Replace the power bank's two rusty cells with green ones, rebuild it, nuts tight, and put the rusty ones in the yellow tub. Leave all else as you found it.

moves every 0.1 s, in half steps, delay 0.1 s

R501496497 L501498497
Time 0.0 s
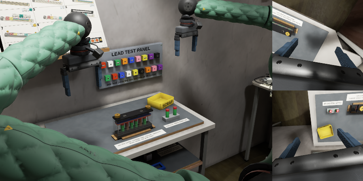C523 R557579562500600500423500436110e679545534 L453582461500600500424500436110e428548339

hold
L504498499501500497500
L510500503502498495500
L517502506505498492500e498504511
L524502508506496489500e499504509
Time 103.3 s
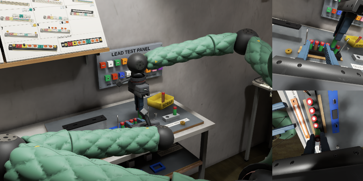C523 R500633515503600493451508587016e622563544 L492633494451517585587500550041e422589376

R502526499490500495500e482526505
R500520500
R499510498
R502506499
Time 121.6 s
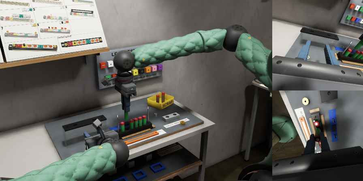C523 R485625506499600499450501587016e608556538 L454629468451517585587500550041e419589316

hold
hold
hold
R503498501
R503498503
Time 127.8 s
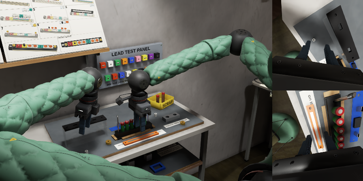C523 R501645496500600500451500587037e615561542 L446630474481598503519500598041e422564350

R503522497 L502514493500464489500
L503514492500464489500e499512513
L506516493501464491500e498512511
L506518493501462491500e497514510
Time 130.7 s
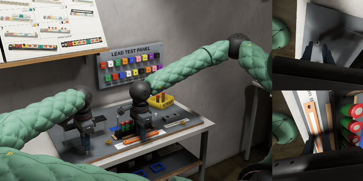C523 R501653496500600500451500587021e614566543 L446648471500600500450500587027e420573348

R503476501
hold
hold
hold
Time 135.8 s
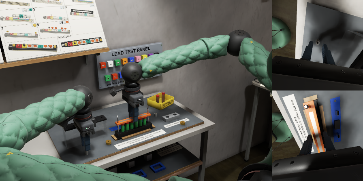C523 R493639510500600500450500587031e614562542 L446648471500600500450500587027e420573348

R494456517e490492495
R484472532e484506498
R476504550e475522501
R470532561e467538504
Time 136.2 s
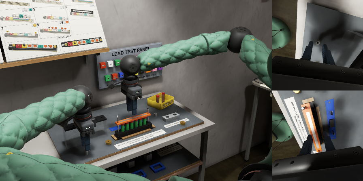C523 R491631514500600500450500587031e614559541 L446648470500600500450500587027e420573348

R472556556501502502500e468546506
R480568542e468550506
R490562523e474544506
R497542508e480532503
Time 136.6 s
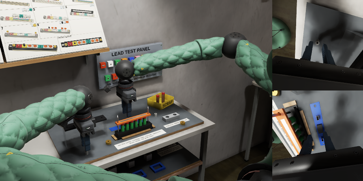C523 R485642525500600500451500587031e609566542 L446648471500600500450500587027e420573348

R503522501
hold
hold
hold
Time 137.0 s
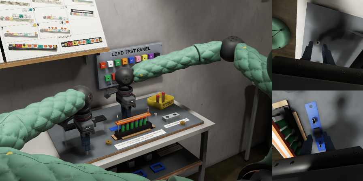C523 R484649526500600500451500587031e608569542 L446648471500600500450500587027e420573348

R502510499
R502522499
R502526499
R502522499
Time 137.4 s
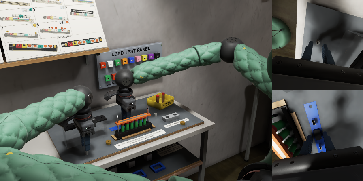C523 R484652526500600500451500587031e608570543 L446648471500600500450500587027e420573348

R504512499
hold
hold
R502496499500500500484
hold
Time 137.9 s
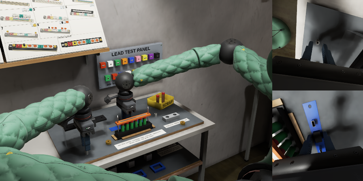C523 R484655526500600500451500587031e608572543 L446648471500600500450500587027e420573348

hold
hold
R504496499500500500496
R502488499
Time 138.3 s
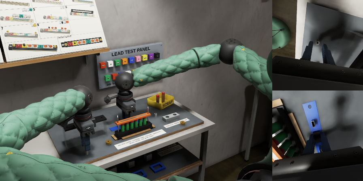C523 R484655526500600500451500587018e607572543 L446648471500600500450500587027e420573348

R502478499
R502472499
R504474500
R503482501
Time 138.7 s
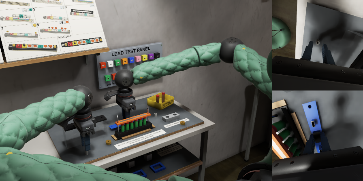C523 R484651526500600500451500587018e608570543 L446648471500600500450500587027e420573348

hold
R502498499
hold
R504494499
R504472499
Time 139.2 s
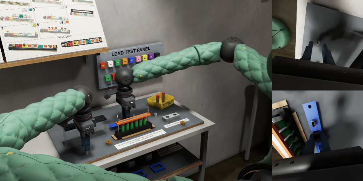C523 R484649526500600500451500587018e608570543 L446648471500600500450500587027e420573348

R504446499
R506422493e496470491
R512406482e502462489
R523408459e509464490
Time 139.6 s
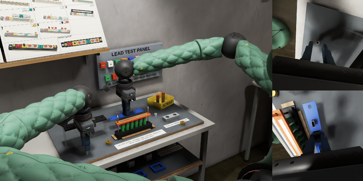C523 R485637525500600500451500587018e609565542 L446648471500600500450500587027e420573348

R533426442e512470493
R536444439e513474495
R532462445e507486497
R522490464e498502501
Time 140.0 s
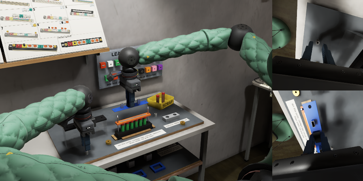C523 R491623514500600501451499587018e614555540 L446648470500600500450500587027e420573348

R513510478497498499500e493512503
R507512491
hold
hold
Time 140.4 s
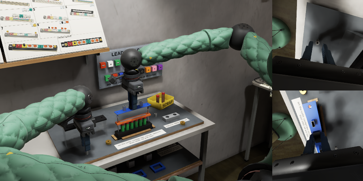C523 R493624510500600499450501587018e615555540 L446648471500600500450500587027e420573348

hold
R503498501
R503502501
R503506501
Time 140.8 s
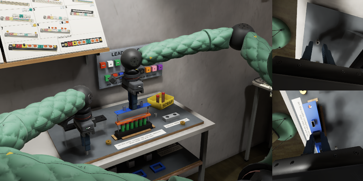C523 R493625510500600499450501587018e616555540 L446648471500600500450500587027e420573348

R502508499501500502500
R502508499
R502508499
R502508499
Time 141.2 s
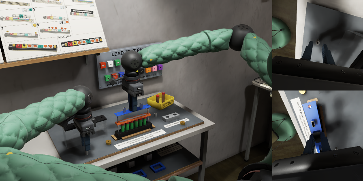C523 R493627510500600500450500587018e616556540 L446648471500600500450500587027e420573348

R502508499
R502510499500500500500
R502510499
R502506499
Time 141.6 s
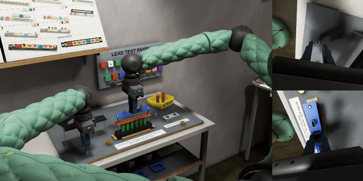C523 R493629510500600500450500587018e615557541 L446648471500600500450500587027e420573348

R502506499
R502508499
R504510499
R502508499
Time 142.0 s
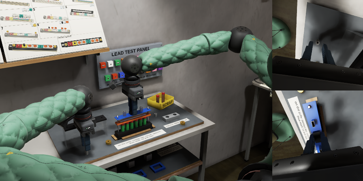C523 R493632510500600500450500587018e615559541 L446648471500600500450500587027e420573348

R502508499
R502508499
R502508499
R502508499
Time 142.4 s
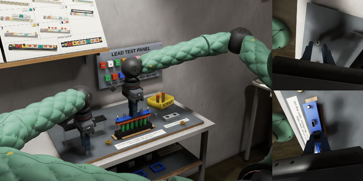C523 R493634510500600500450500587018e615559541 L446648471500600500450500587027e420573348

R504508499
R504508499
hold
R502498499
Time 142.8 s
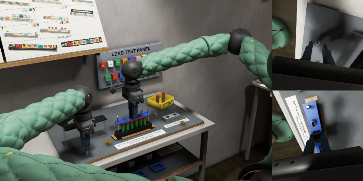C523 R493636510500600500450500587018e614561542 L446648471500600500450500587027e420573348

hold
hold
R502498499500500500510 L502510499
L501524497
L501532497
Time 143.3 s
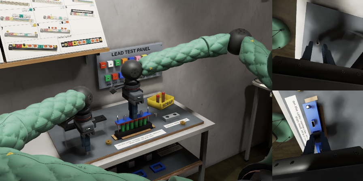C523 R493636510500600500450500587019e614561542 L446649471500600500450500587027e420573348

L502526499
L504514499
hold
hold
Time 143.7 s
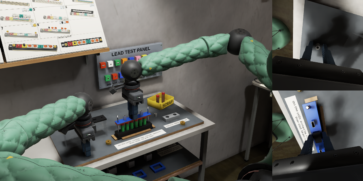C523 R493636510500600500450500587028e614561542 L446655470500600500450500587027e419576349

L503496501500500500483
hold
hold
hold
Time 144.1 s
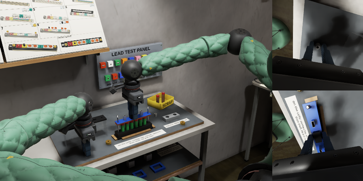C523 R493636510500600500450500587028e614561542 L446655470500600500450500587014e419576349

R504492499 L502494499
R505472502 L502488499
R509452507e502484495 L502478499500500500497
R519448521 L504472499
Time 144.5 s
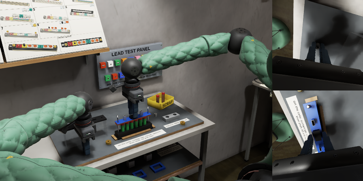C523 R493633510500600500450500587028e615560542 L446653470500600500450500587012e419576349

R531454537 L504474499
R547472561 L503482501
R558490578 L503492501
R566500588e564522516
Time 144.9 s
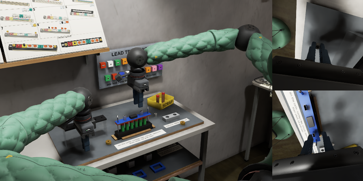C523 R501625520500600500450500587028e623557542 L446649470500600500450500587012e419575348

R565502586e561518513
R565504584e558522512
R560510578e549526511
R550526564
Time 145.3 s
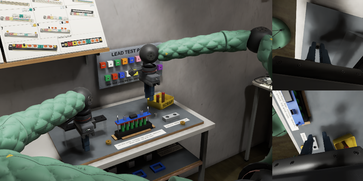C523 R514627538500600500450500587028e638560545 L446649470500600500450500587012e419575348

R534546545
R519570523
R508582510
R502572499e484534508
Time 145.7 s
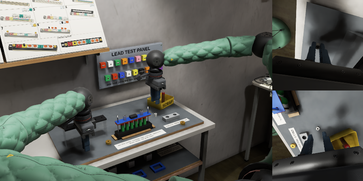C523 R520639547500600500450500587028e646566547 L446650470500600500450500587012e419575348

R501548497
R501522497
hold
hold
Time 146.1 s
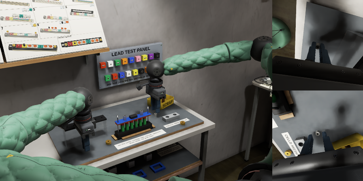C523 R520648547500600500450500587028e645571548 L446649470500600500450500587012e419575348

hold
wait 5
R502510499 L515484511e504492526
R504524499 L529470525e508484542
R504530499 L544456541e511478556
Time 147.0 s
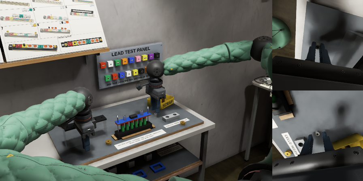C523 R520649547500600500450500587028e645571548 L447649471500600500450500587012e420574349

R504528499 L554448552e514478570
R502514499 L558442557e518474575
R502502499501500502483 L561440558e521474578
L562440555e525472576
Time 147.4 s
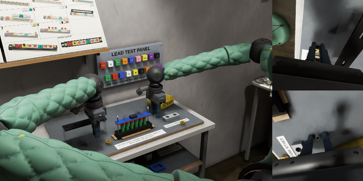C523 R520655547500600500450500587028e645574549 L459637483500600499450500587012e424566364

L563438557
L557444553
R499498498500500500497 L554448550502500499500
L540460536e523484553
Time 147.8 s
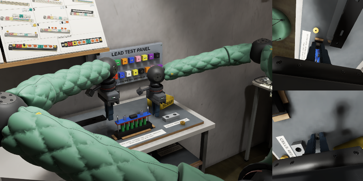C523 R520654547499600500450500587012e645574549 L470626494500600499450500587012e428561375

L526470524
L515482511
R501496497
R501488497
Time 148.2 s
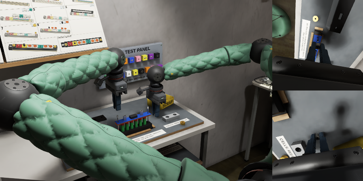C523 R520655547499600500450500587012e645574549 L477620501500600500450500587012e432557382

R499480498
R499472496
R500472496
R501482497
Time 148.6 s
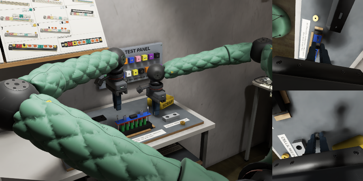C523 R520651547499600500450500587012e645573549 L477620501500600500450500587012e432557382

hold
hold
hold
hold
hold
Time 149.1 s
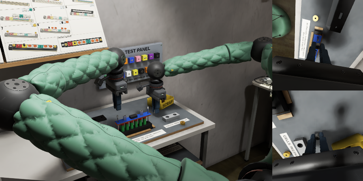C523 R520650547499600500450500587012e646572548 L477620501500600500450500587012e432557382

R500496496 L499496496
L498496494
R499496496
hold
hold
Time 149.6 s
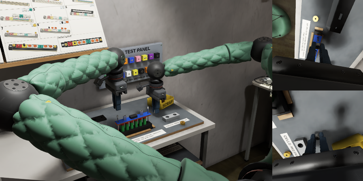C523 R520649547499600500450500587012e646572548 L477620500500600500450500587012e432557382

hold
L499500498
L500504500
L500506500
L499508498
L501508497
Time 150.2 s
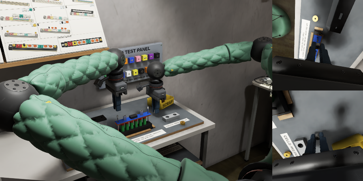C523 R520650547499600500450500587012e646572548 L477621501500600500450500587012e431558382

L501508497
L501508497
L499508498
L499510498
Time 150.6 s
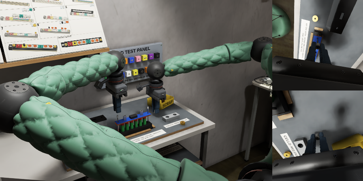C523 R520650547499600500450500587012e646572548 L477624501500600500450500587012e431559382

L499508498
L500508496
L500508496
L501508497
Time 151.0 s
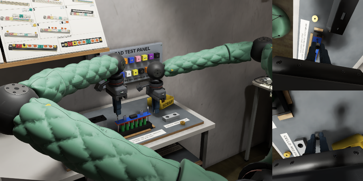C523 R520650547499600500450500587012e646572548 L477626501500600500450500587012e431560383

L499508498
L499508498
L500508496
L501508497e502506512
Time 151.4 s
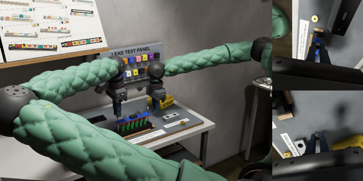C523 R520650547499600500450500587012e646572548 L476629501500600500450500587012e430561383

L499508498
L499508498
L500508496
L501508497
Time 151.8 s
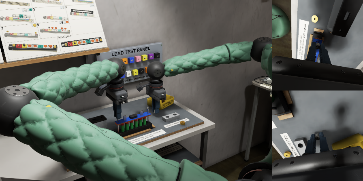C523 R520649547499600500450500587012e646572548 L477631501500600500450500587012e431561383

L499508498
L499508498
L499508496
L501508497
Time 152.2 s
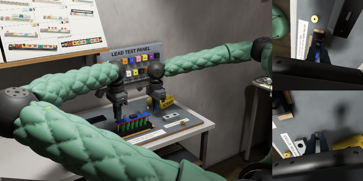C523 R520650547499600500450500587012e646572548 L477633501500600500450500587012e430563383

L501508497
L501506497
L499502496
hold
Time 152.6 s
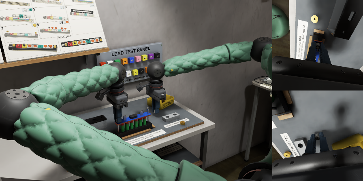C523 R520650547499600500450500587012e646572548 L477636501500600500450500587012e430564384

hold
hold
L501498497500500500510
hold
hold
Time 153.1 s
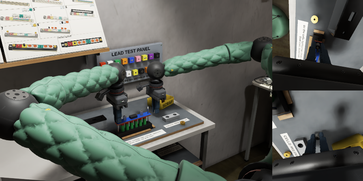C523 R520650547499600500450500587012e646572548 L477636500500600500450500587016e430564383

L499496498
R500484496 L499484498
R500462494 L501460497
R494438483 L497440497e508480503
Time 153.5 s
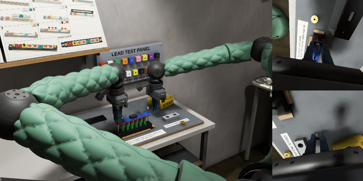C523 R520649547499600500450500587012e646572548 L476635501500600500450500587022e430564384

R486422463 L490428495e508476499
R479420440e464462490 L471438492e504486494
R472428423e455462489 L451464489e495502487
R468438416e451468489 L428492487500500500533e489516483
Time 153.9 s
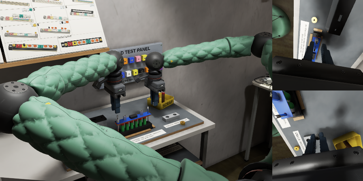C523 R518635540499600500450500587012e644565546 L474622500500600500450500587022e431558381

R468444416e448472488 L409512486e483528479
R473454429 L402522484e482532477
R482462447 L404522484
R492478469 L420518486
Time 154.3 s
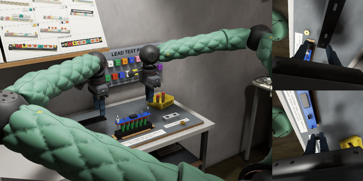C523 R511623523499600500450499587012e636557544 L456624498500600500451500587055e428561374

R499490485 L441512491
L466506494
hold
hold
